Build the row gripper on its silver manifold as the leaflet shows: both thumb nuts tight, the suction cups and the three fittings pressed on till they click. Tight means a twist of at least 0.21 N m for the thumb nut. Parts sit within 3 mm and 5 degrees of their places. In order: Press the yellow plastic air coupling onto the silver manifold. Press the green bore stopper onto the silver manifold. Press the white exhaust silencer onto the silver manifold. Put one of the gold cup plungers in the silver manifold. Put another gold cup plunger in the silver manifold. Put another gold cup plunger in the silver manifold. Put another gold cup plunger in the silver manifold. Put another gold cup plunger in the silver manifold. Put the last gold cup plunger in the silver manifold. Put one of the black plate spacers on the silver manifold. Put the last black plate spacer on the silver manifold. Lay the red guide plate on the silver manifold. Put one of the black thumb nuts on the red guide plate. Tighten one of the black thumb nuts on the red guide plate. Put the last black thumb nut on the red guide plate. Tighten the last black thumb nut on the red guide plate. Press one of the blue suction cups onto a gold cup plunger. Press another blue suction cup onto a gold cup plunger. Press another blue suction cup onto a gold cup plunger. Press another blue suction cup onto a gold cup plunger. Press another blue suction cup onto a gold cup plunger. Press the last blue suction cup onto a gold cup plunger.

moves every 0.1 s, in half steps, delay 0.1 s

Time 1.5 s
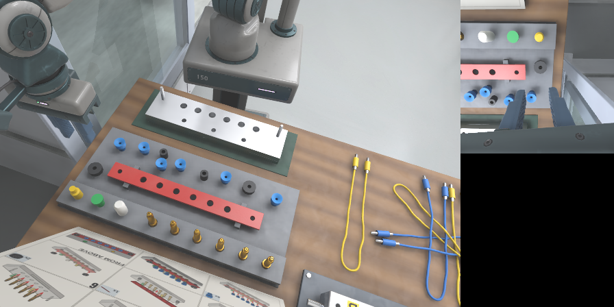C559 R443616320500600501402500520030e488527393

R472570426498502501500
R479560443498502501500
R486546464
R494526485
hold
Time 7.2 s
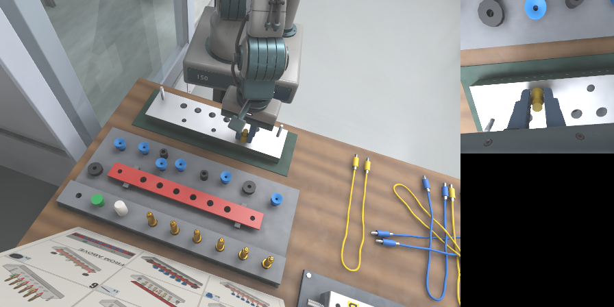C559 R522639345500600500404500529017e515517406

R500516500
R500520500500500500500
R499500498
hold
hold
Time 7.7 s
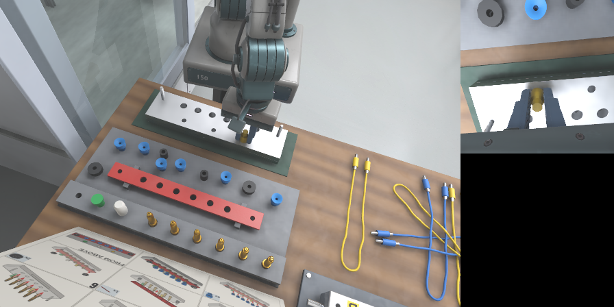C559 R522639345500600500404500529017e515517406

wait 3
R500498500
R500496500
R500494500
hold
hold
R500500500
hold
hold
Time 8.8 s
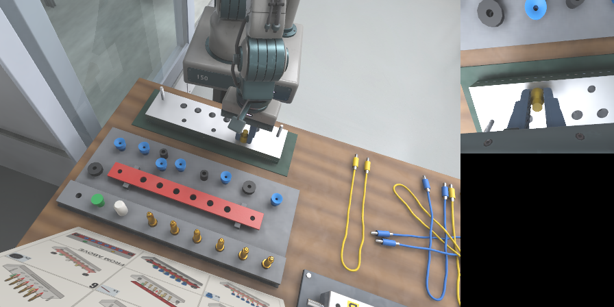C559 R522639345500600500404500529017e515517406

hold
R500500500500500500513
hold
hold
hold
R498492501
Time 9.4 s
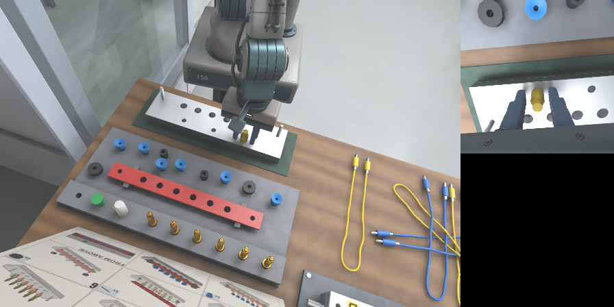C559 R522639344500600500404500529030e515517406

R498476501
R491460496500500500504
R472448484
R448450470
R427468456
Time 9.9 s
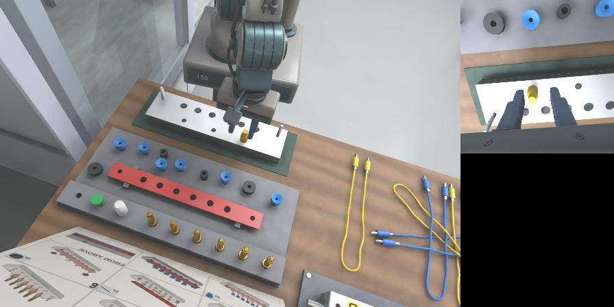C559 R518630342500600500404500529034e515516410

R416488449
R411500445
R409502446
R408502447498500501500
R409502446
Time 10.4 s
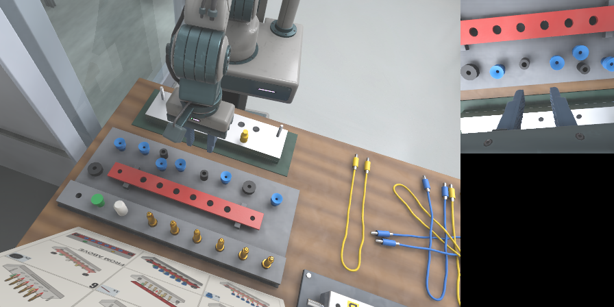C559 R495627329500600500404500529034e509519402

R409502446
R409504446
R409504446
R409502446
R409502446
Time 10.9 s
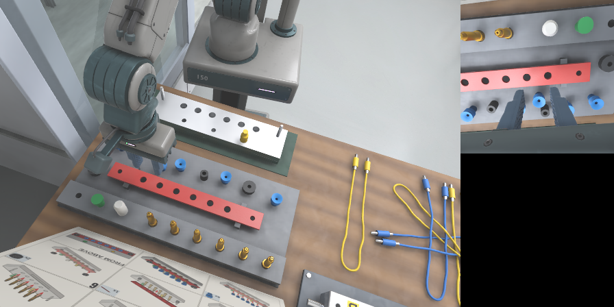C559 R471628314500600500404500529034e499526389

R413506448
R419514452
R433522460
R458526475
R481524488
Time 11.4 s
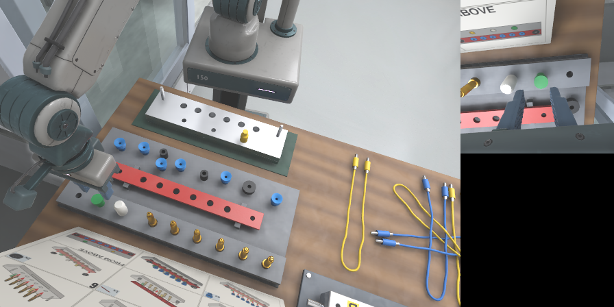C559 R450632302500600500404500529034e487539376

R494512497
R497504499
hold
hold
R503516501
R503532501
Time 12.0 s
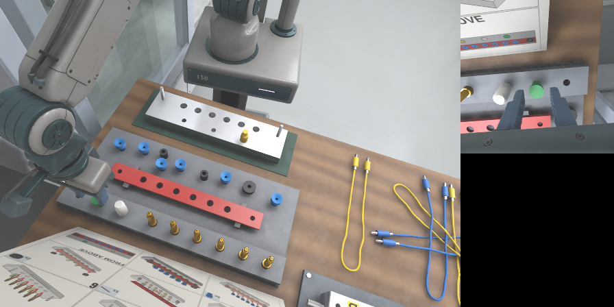C559 R449634301500600500404500529034e486541374

R503538501
R502532499
R501518502
R500508500
hold
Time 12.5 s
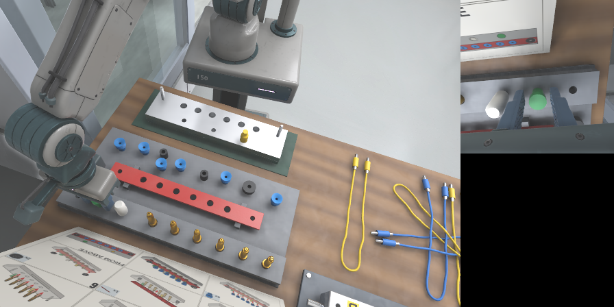C559 R450642301500600500404500529034e485544372

R500500500500500500475
hold
hold
hold
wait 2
R500482500
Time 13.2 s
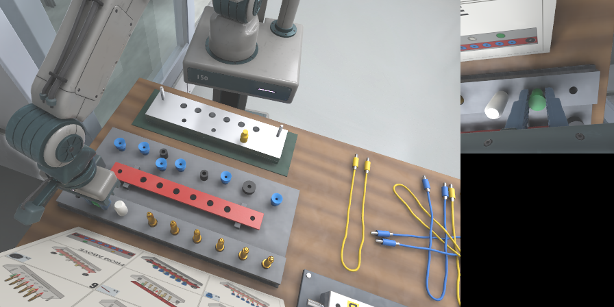C559 R450642301500600500404500529021e485544372

R505464504
R518454527
R534458552
R549472573
R555488584
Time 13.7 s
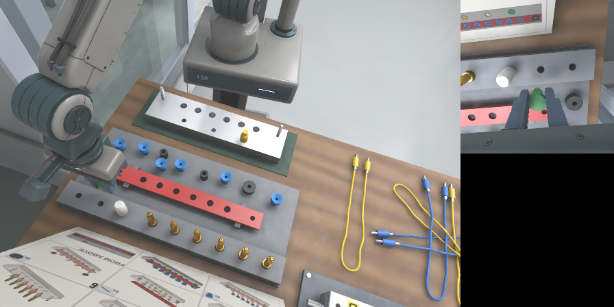C559 R454633309499600499404500529021e488536379

R557496587
R558498589
R559498588
R559500588
R558500589
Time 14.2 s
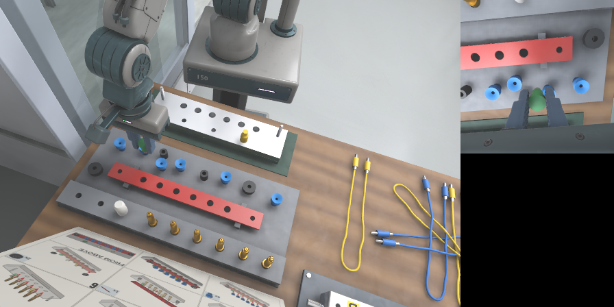C559 R470632332499600499404500529021e498523396

R557500587
R554502582
R549506573
R535512554
R521516532
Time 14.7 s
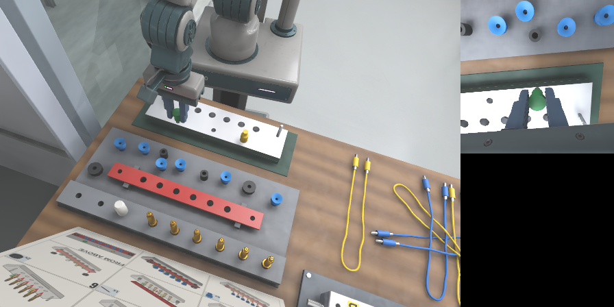C559 R484633353499600499404500529021e506515414

R510512513
hold
hold
hold
R500502500
R500506500
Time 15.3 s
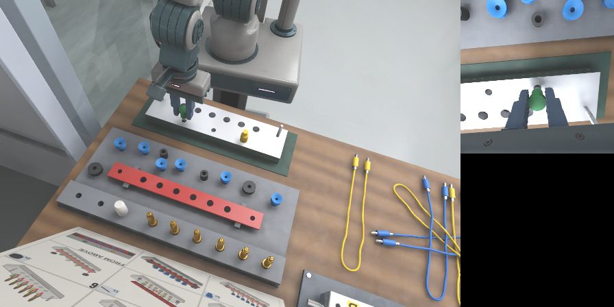C559 R486635356500600500404500529021e507515416

R500510500
R497512499502500499500
R497512499
R500512500
R500512500
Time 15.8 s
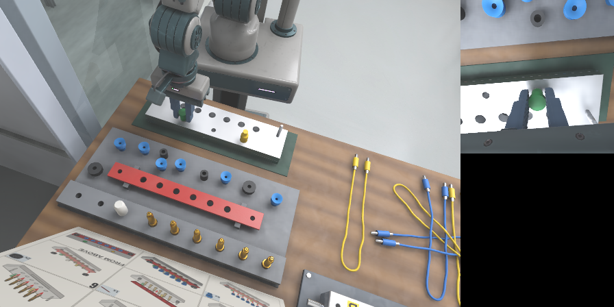C559 R485638356500600500404500529021e506515413

R500512500
R500512500
R500514500
R500520500
R500522500
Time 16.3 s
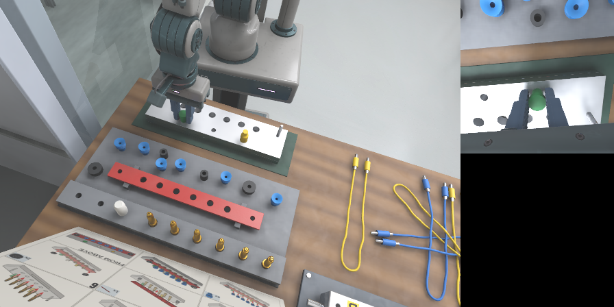C559 R486639356500600500404500529021e506516412

R499500498
hold
hold
hold
hold
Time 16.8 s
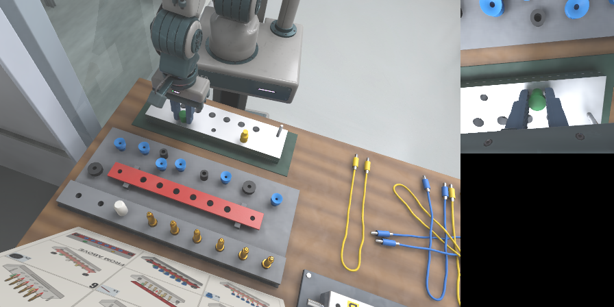C559 R486639356500600500404500529021e506516412

hold
R500496500
R500494500
hold
hold
R500500500
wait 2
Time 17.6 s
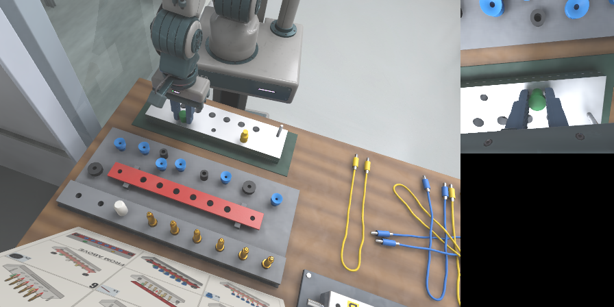C559 R486639356500600500404500529021e506516412

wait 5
R500500500500500500513
hold
hold
hold
R500496500
R500480500
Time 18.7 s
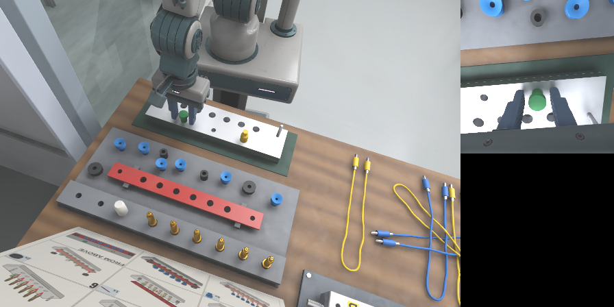C559 R486639356500600500404500529034e506516412

R497466495
R488460470500498500500
R476462442
R468474419
R463488411
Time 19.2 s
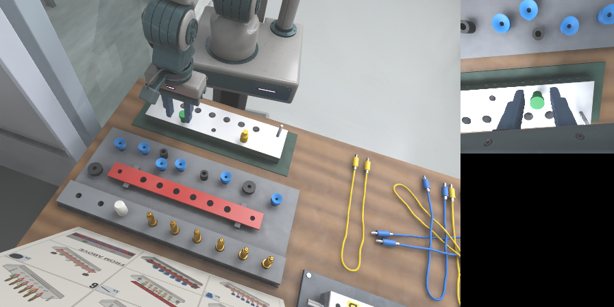C559 R483631350500600500404500528034e506515413

R460494405498500501500
R460496405
R461494407
R463496406
R462496404
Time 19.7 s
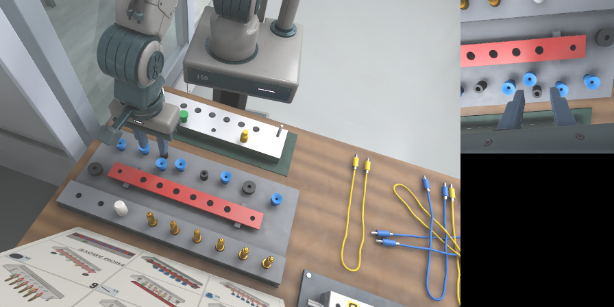C559 R473629325500600500404500528034e500523395

R461496407
R464498412
R469504426
R479510447
R488514467
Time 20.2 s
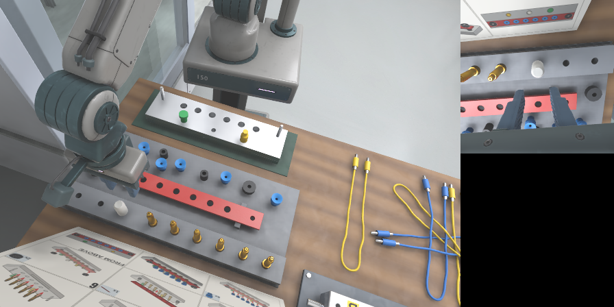C559 R463628302500600500404500528034e493536378

R495510487
R498504497
hold
hold
R500512500500502500500
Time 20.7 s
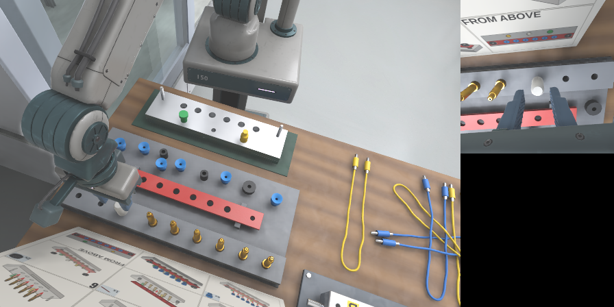C559 R462630298500600500404500528034e492539374

R500524500
R500534500
R500534500
R500530500
R500526500
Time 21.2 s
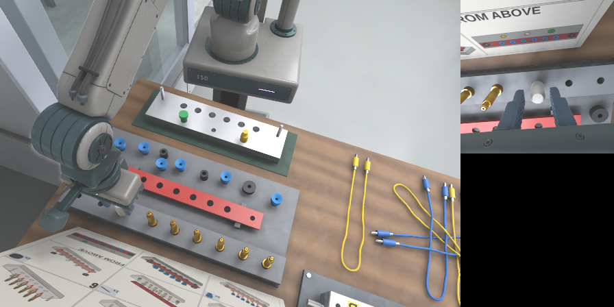C559 R462637298500600500404500529034e491541373

R500516500
hold
hold
R500498500500500500474
hold
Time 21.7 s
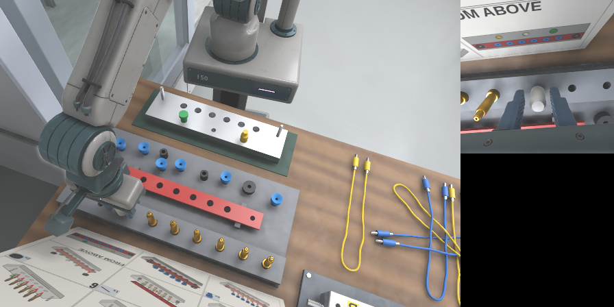C559 R462640298500600500404500529034e491542371

hold
hold
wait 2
R500482500
R505462504
R522452527
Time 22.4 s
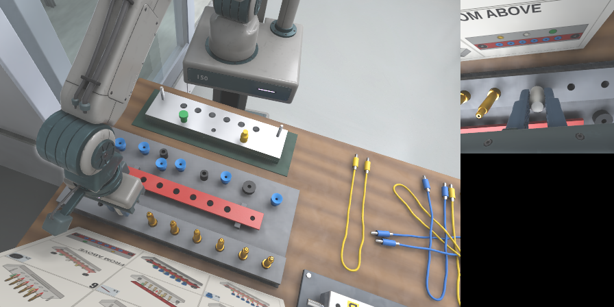C559 R462638298500600500404500529019e491542372

R543458551
R557474571
R564488581
R566498584
R568498583
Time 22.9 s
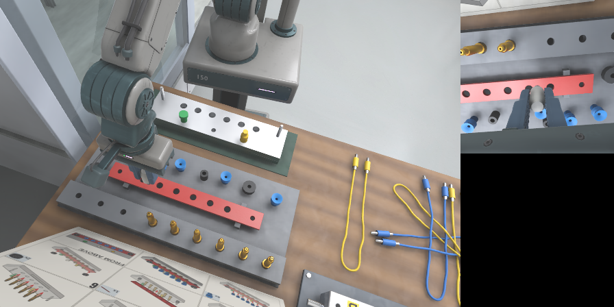C559 R475630314499600499404500529019e498529385

R569498585
R569498585
R566500584
R565500582
R563502579
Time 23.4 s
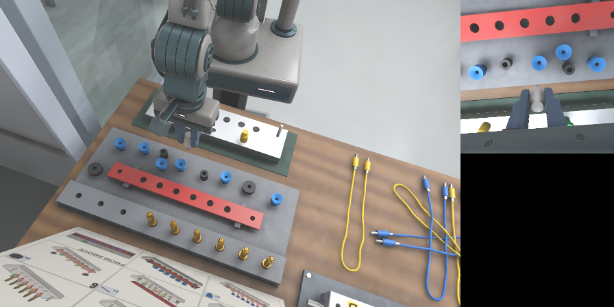C559 R493630336499600499404500529019e507518403

R557506571
R541512552
R525516532
R512512514
hold
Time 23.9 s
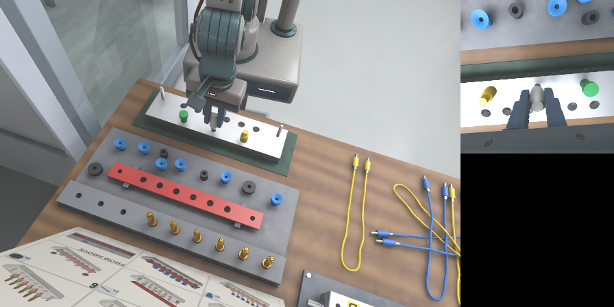C559 R504633350500600500404500529019e511514415

R500500500
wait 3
R500502500
R498506501
R498510501
R497512499
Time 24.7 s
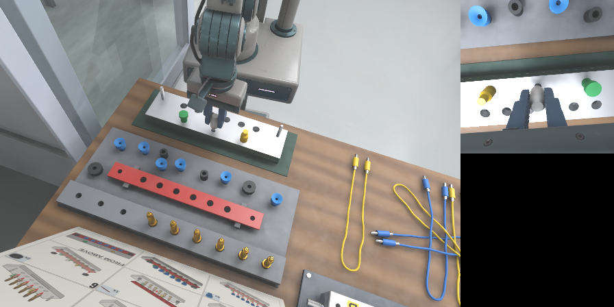C559 R504634350500600500404500529019e511515415

R497512499
R500512500
R500512500
R500512500
R500512500
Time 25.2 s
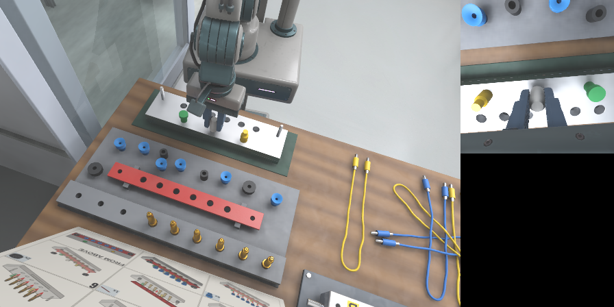C559 R504637350500600500404500529019e511515412

R500514500
R500520500
R500522500
R499500498
hold
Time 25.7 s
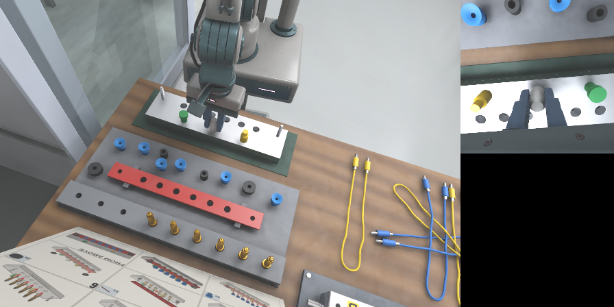C559 R504637350500600500404500529019e511515411

hold
hold
hold
hold
R500496500
R500494500
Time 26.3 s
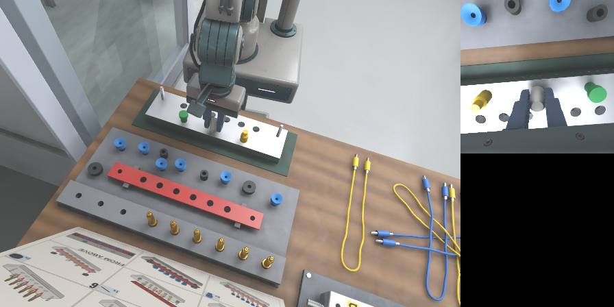C559 R504637350500600500404500529019e511515412

hold
hold
R500500500
hold
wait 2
R500500500500500500513
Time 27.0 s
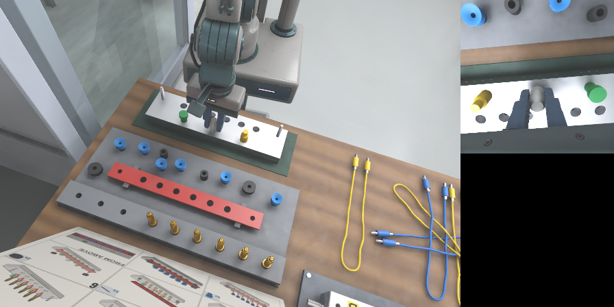C559 R504637350500600500404500529019e511515412

hold
hold
hold
R500494500
R500476500
R495460491500500500492
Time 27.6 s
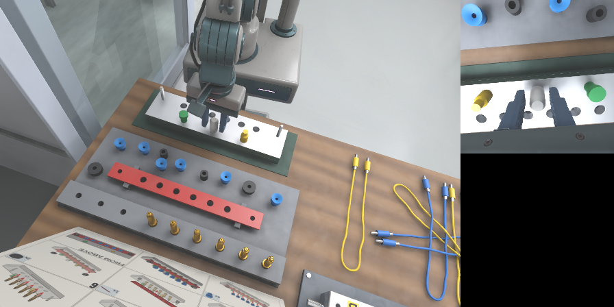C559 R504636350500600500404500529032e511515412

R484454468
R471458441
R462474421
R458486411
R457494405
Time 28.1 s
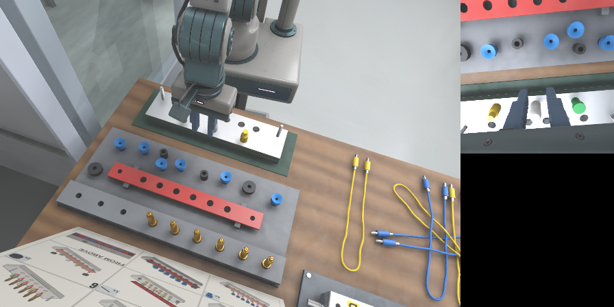C559 R497627337500600500404500529024e510516410

R455494406
R455494408
R456496407
R455496406
R456498407
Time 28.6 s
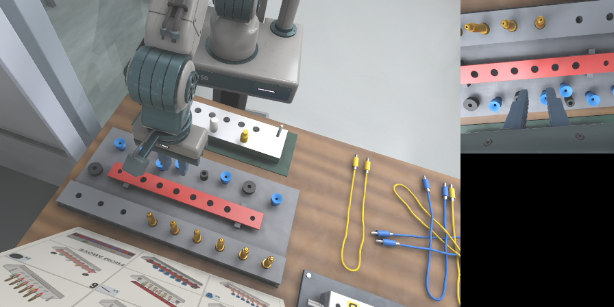C559 R486625312500600500404500529024e504525390

R459500415
R467506429
R477512451
R489514472
R496508489
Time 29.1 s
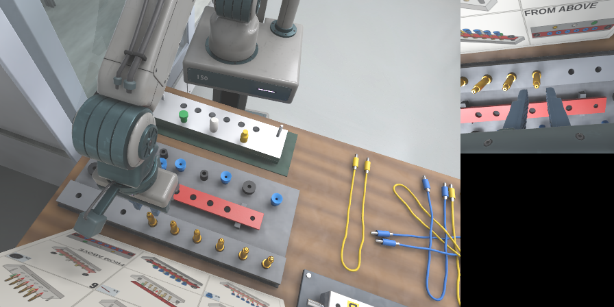C559 R477627294500600500404500529024e499537375

hold
hold
R501512502
R501526502
R503534501
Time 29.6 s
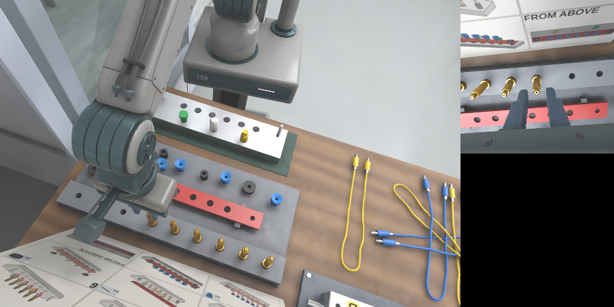C559 R477629293500600500404500529024e498538373

R501534502
R500532500
R500526500
R500514500
hold
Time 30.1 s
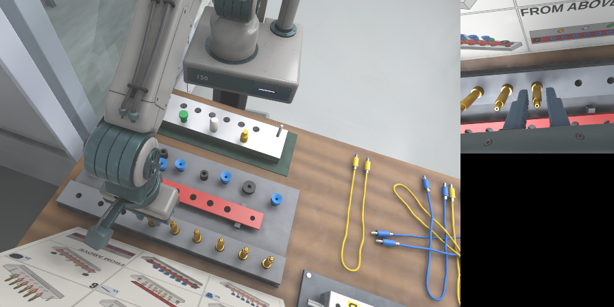C559 R477637293500600500404500529024e498541371

R500500500
R500500500499500498476
hold
R498500501500500500500
R500500500
hold
